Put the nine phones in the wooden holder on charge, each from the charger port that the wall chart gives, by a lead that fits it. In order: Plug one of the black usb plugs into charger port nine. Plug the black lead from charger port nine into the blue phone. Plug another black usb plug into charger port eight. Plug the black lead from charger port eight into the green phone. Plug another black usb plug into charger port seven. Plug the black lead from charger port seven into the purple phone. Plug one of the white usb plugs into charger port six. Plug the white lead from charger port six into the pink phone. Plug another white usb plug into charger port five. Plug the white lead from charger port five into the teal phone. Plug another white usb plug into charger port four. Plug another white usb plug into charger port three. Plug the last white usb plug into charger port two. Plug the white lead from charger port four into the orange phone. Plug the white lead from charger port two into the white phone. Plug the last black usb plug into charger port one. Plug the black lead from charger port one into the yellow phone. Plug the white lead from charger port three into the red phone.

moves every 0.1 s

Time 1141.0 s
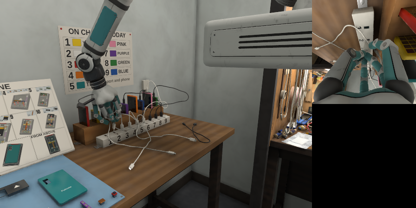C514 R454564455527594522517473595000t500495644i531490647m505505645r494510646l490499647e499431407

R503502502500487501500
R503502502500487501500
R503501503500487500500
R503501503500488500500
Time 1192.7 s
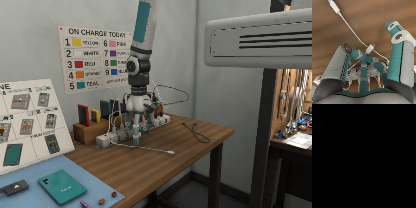C514 R482572437500600500409500542000t500494634i580474646m504505636r493510648l468489653e512415414

Rl511504498
Rl511504497
Rl510504497
Rl510503497
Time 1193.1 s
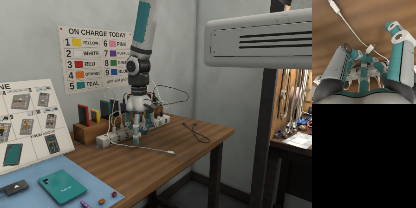C514 R482572437500600500409500542000t500494634i580474646m504505636r493509647l480494651e512415414

Rt500503501i495502500m506508505r499501499l505502497
Rt500508501i485505503m507510506l508502497
Rt500508501i485505503m508510507
Rt500501505i492503503m503504505l504501499
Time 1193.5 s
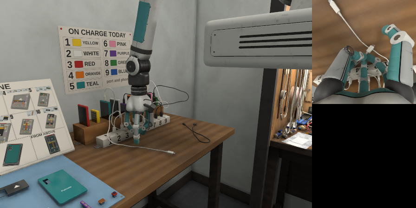C514 R482572437500600500409500542004t500500635i569478648m510512641r493511647l488496647e512415414

Rt500493508i493502503m497497501r500499500
Rt500489509i493502503m496495500
Rt500489508i491503502m496495500
Rt500497501i489503502m497496500
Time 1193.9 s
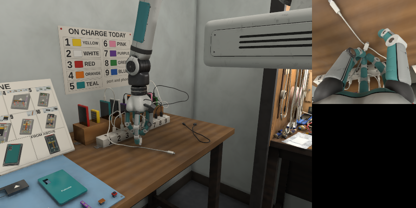C514 R482572437500600500409500542006t500493643i561480652m508510643r492511647l488495648e512415414

Ri489504501m498497501
Rt500501498i489503501m499499502
Rt500495503i489504501m500501502
Rt500495504i490503501m501502502
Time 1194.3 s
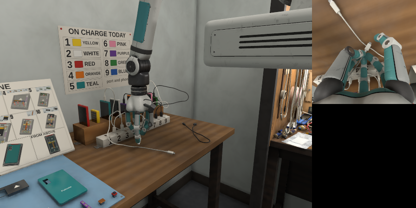C514 R482572437500600500409500542005t500493643i549484653m507508645r492510647l488496648e512415414

Rt500495504i490503500
Ri489504499
Ri488504499
Ri489504499
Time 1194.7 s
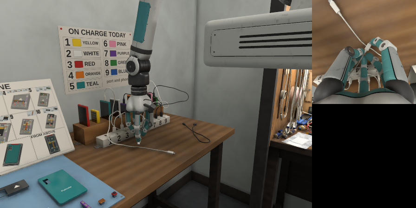C514 R482572437500600500409500542008t500489646i539487653m507509646r492510647l488495648e512415414

Ri490503499
Ri489503498
Ri489503498
Ri489503498
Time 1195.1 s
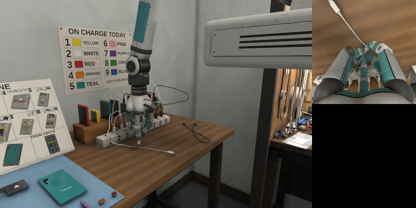C514 R482572437500600500409500542008t500488646i525492651m508509646r492510647l488496648e512415414

Ri490504497
Ri489504496
Ri491503497
Ri494502498
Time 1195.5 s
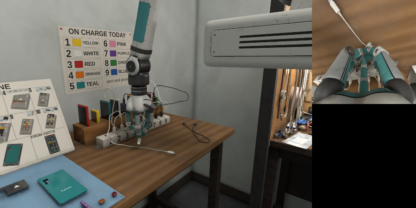C514 R482572437500600500409500542009t500488646i513496648m507510646r492510647l488496648e512415414

hold
hold
hold
Rt500505499i496501499m496495499r503496499l505502498
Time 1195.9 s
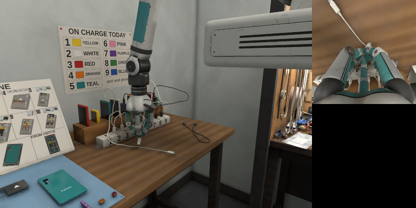C514 R482572437500600500409500542009t500488646i512496648m507510646r492510647l488496648e512415414

Rt500520488i487504492m492489492r508489492l513505492
Rm492489492r508489492l513505492
Ri487504492m492489492r508489492l513504492
Ri487503492m493489491r508489492l513504492
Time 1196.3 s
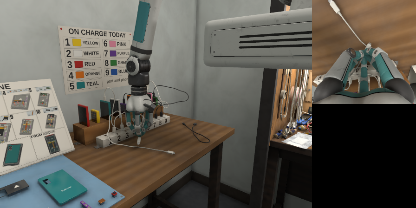C514 R482572437500600500409500542001t500494644i510498647m504508645r494509646l490497647e512415414

Rl513504492
hold
Rm493489491
hold
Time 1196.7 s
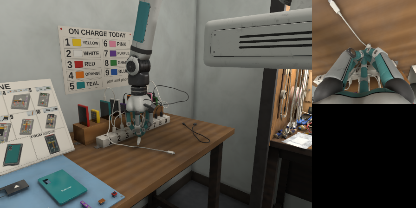C514 R482572437500600500409500542001t500494644i510498647m504507644r494509646l490497647e512415414

hold
Ri506497501m493489491
hold
Ri506497500
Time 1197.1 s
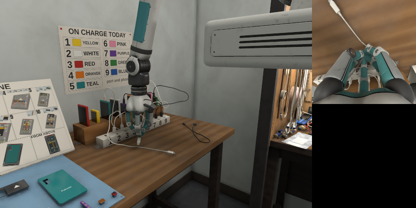C514 R482572437500600500409500542000t500494644i515496648m505505643r494509646l490497647e512415414

Ri506497500m492490491
Ri506498500
Ri506498500
Ri506498500
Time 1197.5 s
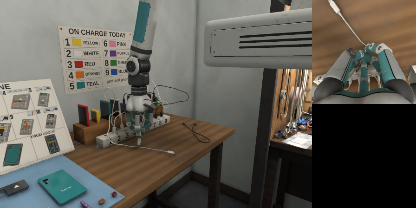C514 R482572437500600500409500542000t500494644i520493647m505505643r494509646l490497647e512415414

Ri506498499
Ri506498499
Ri506498499
Ri507498500
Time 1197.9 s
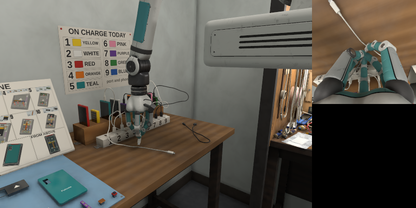C514 R482572437500600500409500542000t500494644i527491646m505505643r494509646l490497647e512415414

Ri508497500
Ri509497500
Ri509497500
Ri510497501
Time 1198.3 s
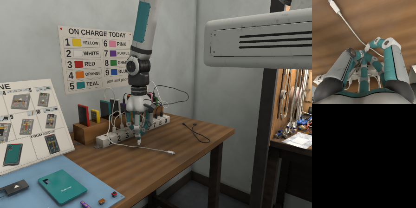C514 R482572437500600500409500542000t500494644i536488646m505505643r494509646l490497647e512415414

Ri511497501
Ri510497500
R501497501
R503484509
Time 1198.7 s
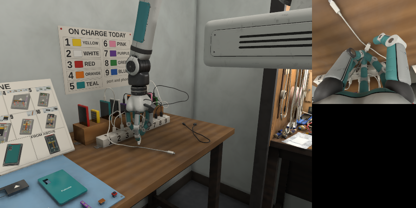C514 R482572438500600500409500542000t500494644i547485647m505505643r494509646l490497647e513415414

R504468517500501500500
R505456524500508499500
R503451529500517497500
R499451533502523495500
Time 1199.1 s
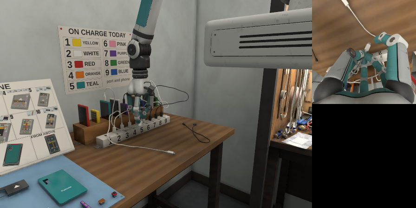C514 R483555447502600500415501553000t500494644i549484646m505505643r494509646l490497647e521404413

R495453536503526494500
R491455538505526494500
R488457540506526494500
R482463540508525494500
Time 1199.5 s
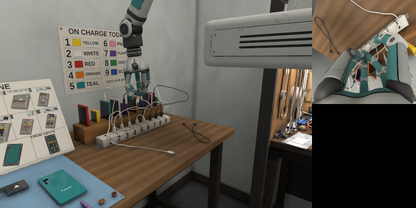C514 R480536463511599504441503581000t500494644i549484646m505505643r494509646l490497647e525400412

R476469541509525494500
R468478540510525495500
R461486538512524496500
R454494528511518498500
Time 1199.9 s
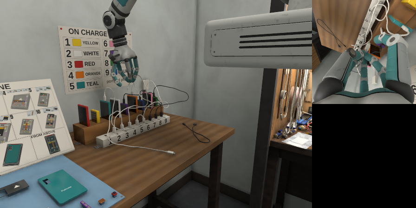C514 R467526481522597512474494596000t500494644i549484646m505505643r494509646l490497647e518410416

R453500517509512500500
R466512507505507500500
R484523502502503499500
R497519500r508488492
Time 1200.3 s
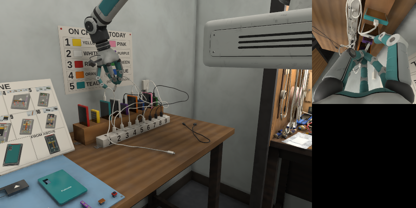C514 R452531486526595516486487598000t500494644i549484646m505505643r494509646l490497647e509427418

R501507500
hold
hold
hold
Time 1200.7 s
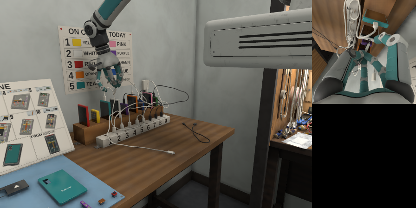C514 R452533486525595517486486598000t500494644i549484646m505505643r494509646l490497647e508428418

hold
hold
R504498503499495500500
R506496506499489501500
R507495507499485501500
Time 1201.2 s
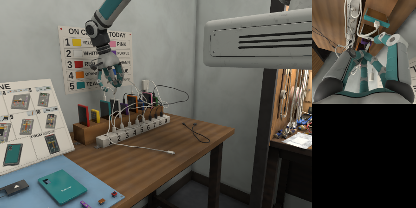C514 R453532487524596518479487597000t500494644i549484646m505505643r494509646l490497647e509426419

R507496506499482501500
R506497506499478501500
R506497506500475501500
R505497506501471500500
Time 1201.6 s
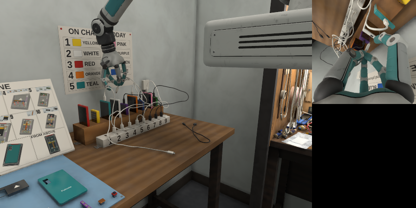C514 R454531490516596523450488586000t500494644i549484646m505505643r494509646l490497647e513420418

R504498505502468499500
R502499503503466499500
R500500501503465499500
R498502498505466497500
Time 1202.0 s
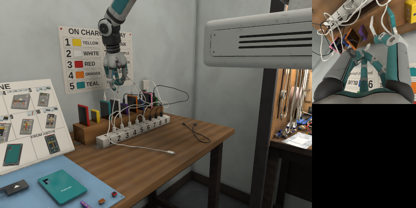C514 R455531492504595532415486551000t500494644i549484646m505505643r494509646l490497647e516413417

R497503497506468497500
R496503494506470497500
R496503494506474496500l513504492
R496504493506478497500
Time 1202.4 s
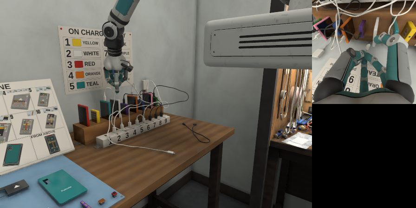C514 R452533490493592539401489508000t500494644i549484646m505505643r494509646l490497647e517410415

R496503493505481497500r508489492
R496503493504485497500
R496504494504488498500
R498503496503493499500
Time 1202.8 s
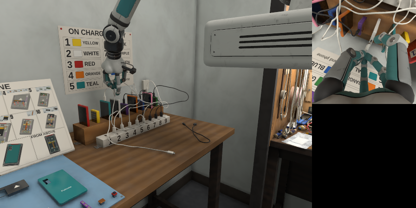C514 R449535487487589543402494483000t500494644i549484646m505505643r494509646l490497647e516409413

hold
hold
hold
hold
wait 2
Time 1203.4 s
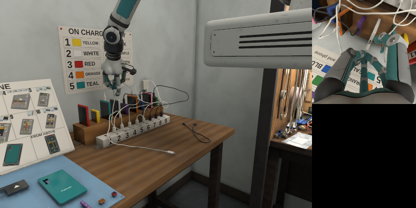C514 R449535487487589544402494481000t500494644i549484646m505505643r494509646l490497647e516409413

Ri515495500
hold
hold
Ri506498500
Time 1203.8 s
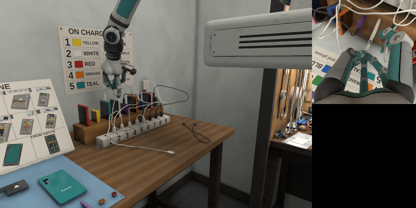C514 R449535487487589544402494481000t500494644i562480647m505505643r494509646l490497647e516409413

hold
hold
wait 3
R502498500500496501500
R503497500499491501500
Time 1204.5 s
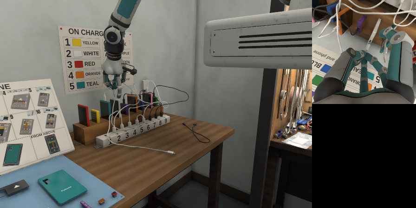C514 R449535487484589543403494477000t500494644i564479647m505505643r494509646l490497647e516409413

R503497500499487502500
R503498500500485502500
R503499500500485502500
R503500500500486503500
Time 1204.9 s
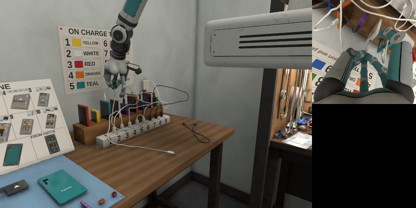C514 R449535487473589538410491457000t500494644i564479647m505505643r494509646l490497647e520407415

R503500500501486503500
R503500500501488502500
R503500499501490502500
R503500499501492502500
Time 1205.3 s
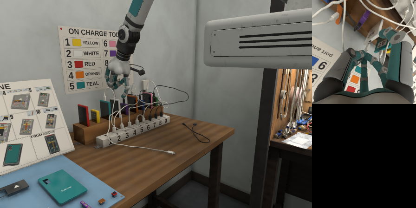C514 R450535487464587534418489443000t500494644i564479647m505505643r494509646l490497647e522406416

R503500500501492502500
R502500500501493502500
R502500500502493502500
R502500499502493501500
